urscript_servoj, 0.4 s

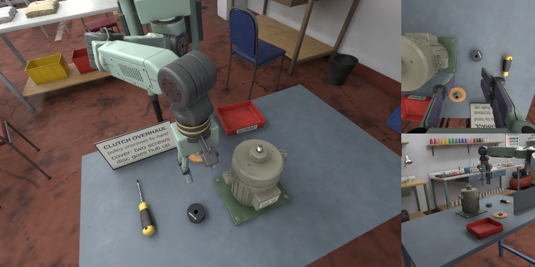R joints 46 110 -88 74 -71 97 25, 812 -72 215, 1 0 -100, 7 -100 0, 55. Torso joints 616. Base. Camera 1074 -124 628, -66 16 -74, 32 95 -8
servoj([0.8022, 1.9280, -1.5329, 1.2889, -1.2406, 1.6982, 0.4432])
rq_move(138)
set_torso([0.616])
set_base([0.000, 0.000, 0.0000])

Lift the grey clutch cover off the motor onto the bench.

servoj([0.5821, 2.0056, -1.5212, 1.1628, -1.1878, 1.7784, 0.5683])
rq_move(131)
